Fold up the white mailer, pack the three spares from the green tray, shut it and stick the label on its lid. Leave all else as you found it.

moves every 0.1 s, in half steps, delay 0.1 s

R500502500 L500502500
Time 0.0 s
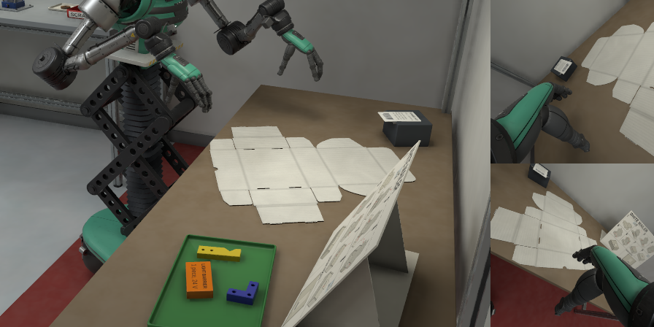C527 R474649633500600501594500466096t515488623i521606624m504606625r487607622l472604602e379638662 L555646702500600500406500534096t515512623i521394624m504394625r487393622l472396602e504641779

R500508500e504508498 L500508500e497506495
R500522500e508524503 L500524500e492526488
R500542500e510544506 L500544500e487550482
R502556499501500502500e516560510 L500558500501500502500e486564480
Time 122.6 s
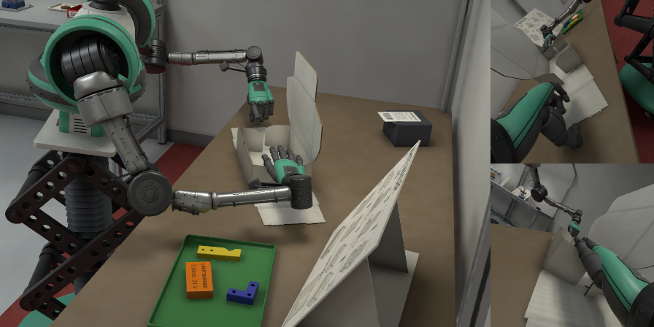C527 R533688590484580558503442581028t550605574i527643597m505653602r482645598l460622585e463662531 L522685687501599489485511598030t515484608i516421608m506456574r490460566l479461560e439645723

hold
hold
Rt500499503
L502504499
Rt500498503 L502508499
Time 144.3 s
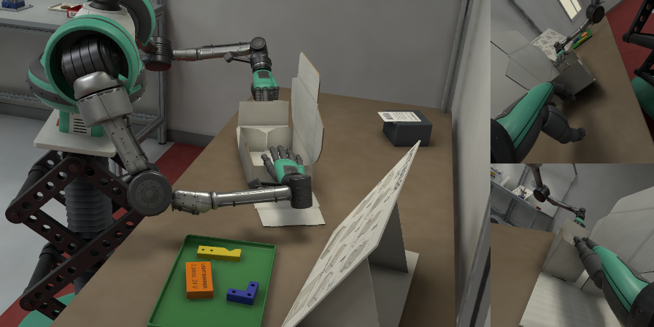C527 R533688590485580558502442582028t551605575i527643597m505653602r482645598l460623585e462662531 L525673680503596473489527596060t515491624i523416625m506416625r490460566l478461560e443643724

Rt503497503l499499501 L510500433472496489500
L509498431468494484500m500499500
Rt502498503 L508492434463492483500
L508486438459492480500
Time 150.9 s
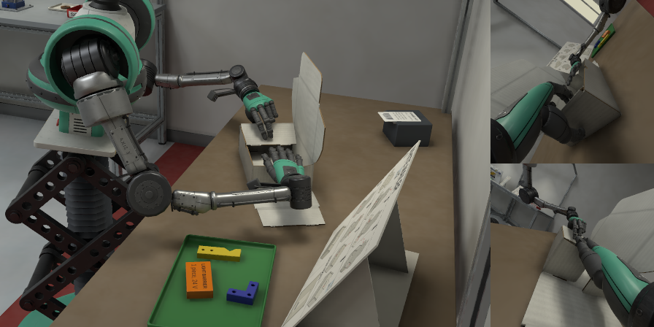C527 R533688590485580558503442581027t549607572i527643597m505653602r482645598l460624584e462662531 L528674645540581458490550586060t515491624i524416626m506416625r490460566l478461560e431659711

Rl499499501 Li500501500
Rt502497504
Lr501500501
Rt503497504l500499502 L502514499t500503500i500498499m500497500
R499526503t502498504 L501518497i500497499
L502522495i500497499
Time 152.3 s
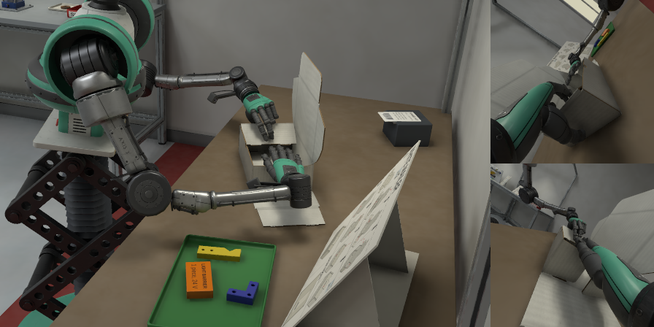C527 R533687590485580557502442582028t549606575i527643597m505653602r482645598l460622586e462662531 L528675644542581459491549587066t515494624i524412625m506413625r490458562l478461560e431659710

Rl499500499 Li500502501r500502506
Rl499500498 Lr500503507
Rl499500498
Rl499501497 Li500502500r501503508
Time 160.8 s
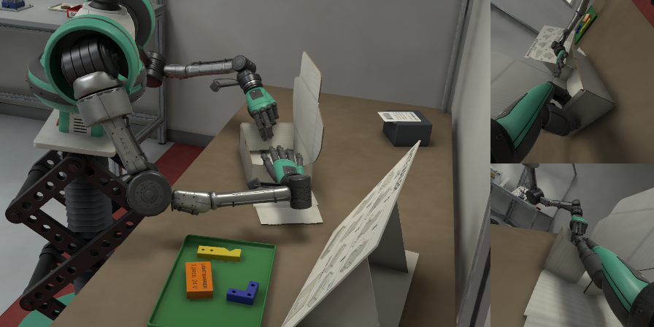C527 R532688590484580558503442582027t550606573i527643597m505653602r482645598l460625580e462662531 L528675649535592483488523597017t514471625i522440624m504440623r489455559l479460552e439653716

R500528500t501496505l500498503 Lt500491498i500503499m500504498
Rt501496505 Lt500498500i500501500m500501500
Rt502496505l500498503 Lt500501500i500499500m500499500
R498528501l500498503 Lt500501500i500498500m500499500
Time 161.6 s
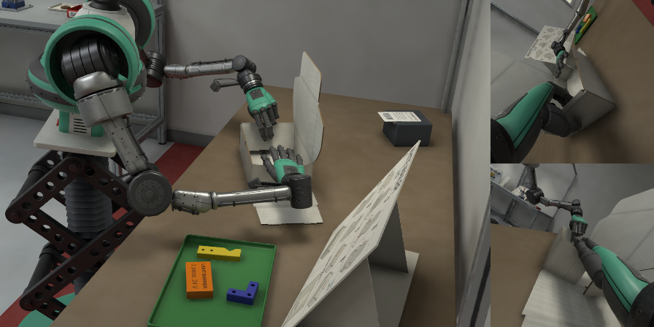C527 R533688590484580557503442582029t551604575i527643597m505653602r482645598l460623585e462662531 L528675648535592482488523597023t514475626i522436624m504437624r489455559l479460552e439653716

Lt501514499i501475501m501478501r500502503l500501505
Rt500499502 Lt501515500i502471499m502479501r501503504
Rt499499501 Li501476497m502489500r501502503
Rt499500501l501495505 Li501494499r500502503l501500502
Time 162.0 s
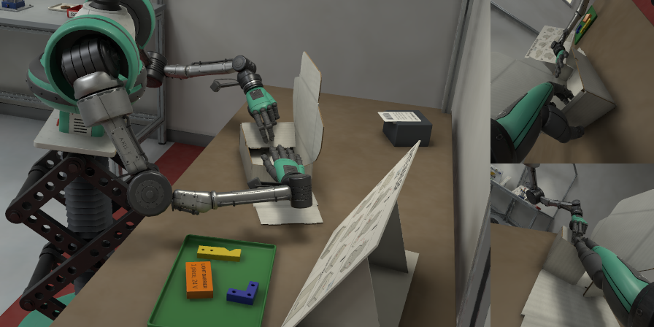C527 R533687590485580557502442582029t551604576i527643597m505653602r482645598l460623586e462662531 L528675649535592482488523597062t515489625i523410625m505415625r490458563l478461556e439653716

Rl500499501 Li500507501m501501500
Li500512502r500501503l500500502
Rt501499502l499501498 Li500508501r500500503
hold
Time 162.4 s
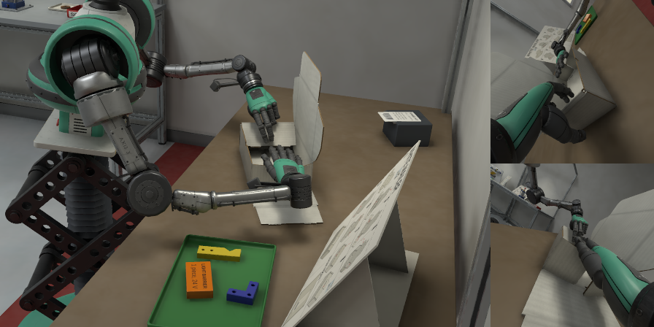C527 R533688590485581557502442582028t550606574i527643597m505653602r482645598l461622587e462662531 L528675649535592482488523597071t515495625i524408625m506411625r490460565l479461558e439653716

Rt499499502l499500500 L504508498498500501500i500503500
R498526501t500498502 L504508498494500501500l501500501
L502508499488500499500r500500503
Rt500498503l500499501 L502510499487500500500i500502500
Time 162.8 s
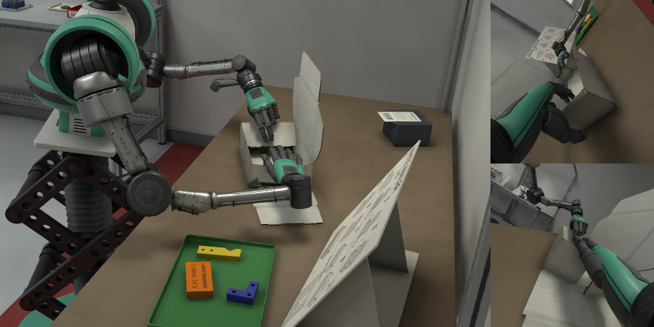C527 R533688590485580557502442582028t550606574i527643597m505653602r482645598l460623585e462662531 L528675649535592481488525596069t515495625i524411625m506412625r490460566l478461559e438653716

Rt500499503 L502510499487500500500
Rt499499503 L502510499487500500500i500500501
Rl500499501 L502512499485500501500
Rt501498503 L502512499485500501500r500500501
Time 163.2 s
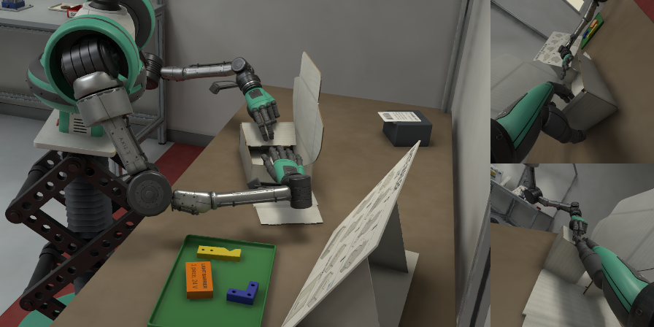C527 R533688590485580557502442582027t551606574i527643597m505653602r482645598l460623585e462662531 L528675648537589472488534593068t515495625i524412625m506412625r490460567l479461560e435655715

Rt501498503 L502512499485500501500
Rl500499501 L500514500485500501500
Rt501497503 L502514499485500501500
Rt502497503 L502514499487500500500
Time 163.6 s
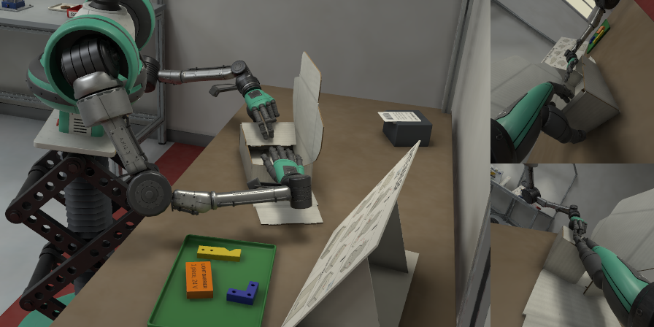C527 R533688590485580557502442582028t551606574i527643597m505653602r482645598l460623585e462662531 L528674648537585463489543589068t515495625i524412626m506412625r490460567l479461560e433657713

Rt501497503l501498502 L502514499487502500500r500501500
Rt502497504 L502516499485502501500
L501516497485500501500
Rt501498503l500498502
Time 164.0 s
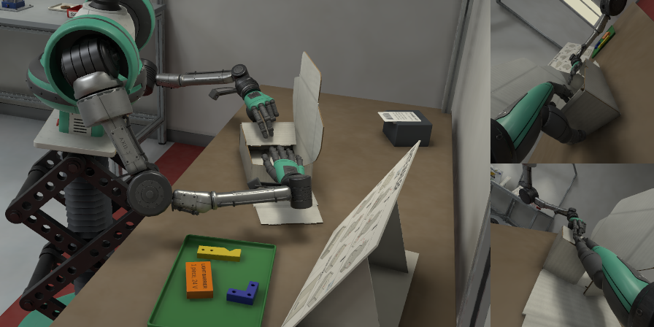C527 R533688590484580557503442582028t550605574i527643597m505653602r482645598l461622586e462662531 L528674648538581455490552585068t515495625i524412626m506412625r490460566l479461560e431659711

L501514497
Rt500499503
hold
Rl499499501
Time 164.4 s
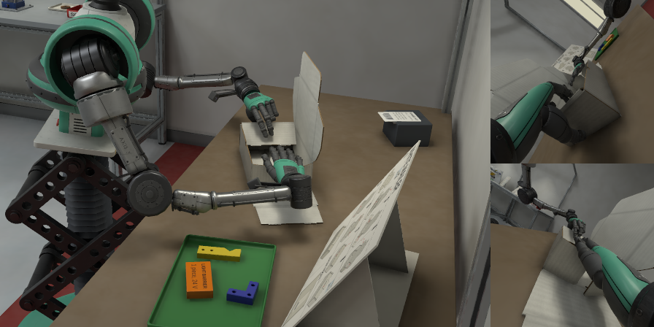C527 R533688590484580557503442582028t550605574i527643597m505653602r482645598l461621587e462662531 L528674648539579452490555583068t515495625i524412626m506412625r490460566l479461560e430660710

Rt500498503
Rt499498503l499500501
hold
Rt501497503 L501518497
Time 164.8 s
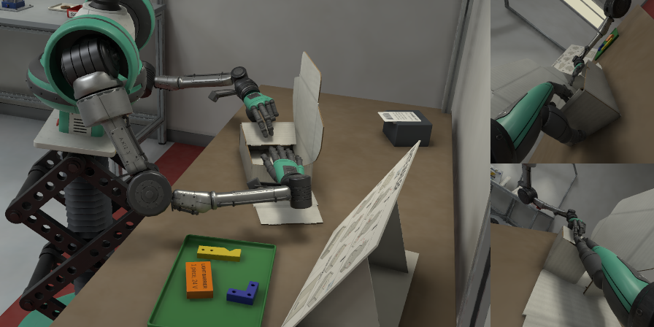C527 R533688590485580557503442582028t551606574i527643597m505653602r482645598l460622586e462662531 L528674648539579452490555583068t515495625i524412626m506412625r490460566l479461560e430660710

Rt500498503l499500500 L502522495r501501500
L501528493
Rl500501499 L502532490
Rt500499502 L501536488
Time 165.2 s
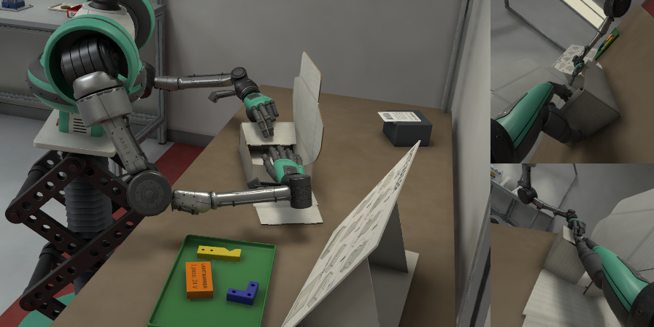C527 R533688590485580557503442582028t549606574i527643597m505653602r482645598l460623585e462662531 L528674647540579452490555583068t515495625i524412626m506412625r491459564l479461560e430660710

L500538487r500502502
L500538487r500502504
L499540485r500503505
Lr500503505
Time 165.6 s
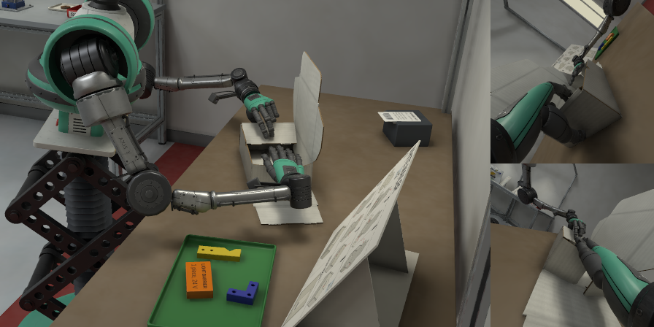C527 R533688590485580557502442582027t549606574i527643597m505653602r482645598l460624584e462662531 L529675646540578453491555583068t515495625i524412626m506412625r490459563l479461560e431660709

L498540487
L498542487r500503506
hold
Lr500503507
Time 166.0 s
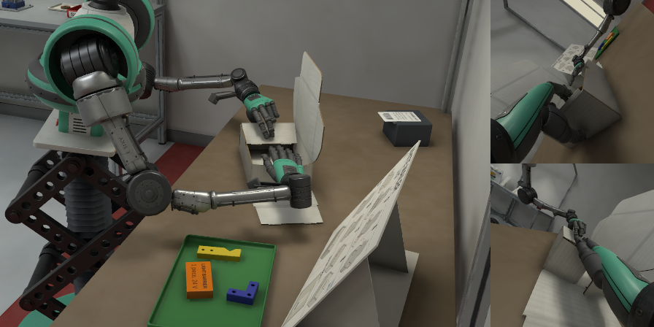C527 R533688590485580557502442582027t549606574i527643597m505653602r482645598l460624584e462662531 L529675646541578453491555583068t515495625i524412626m506412625r490459562l479461560e431660709

Lr500503508
Rl500498502
hold
Rl500498502 L498542487r500502508
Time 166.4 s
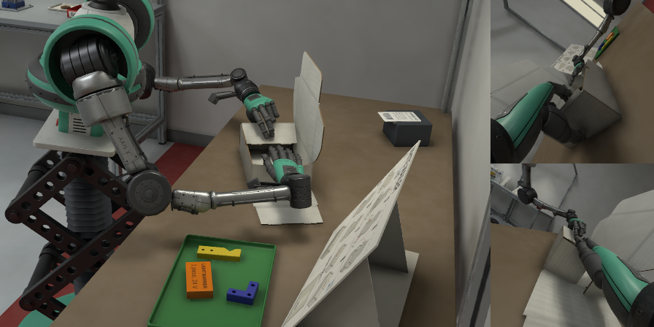C527 R533688590485580557502442582027t549606574i527643597m505653602r482645598l460623585e462662531 L529674646541578453491555583068t515495625i524412626m506412625r490460563l479461560e431660709

Rt501498503l500498502 Lr501502509
Li497509499m498510500r500501506
Li498511500m497508502
Rl500499502 Li500508501m497508502r500501505
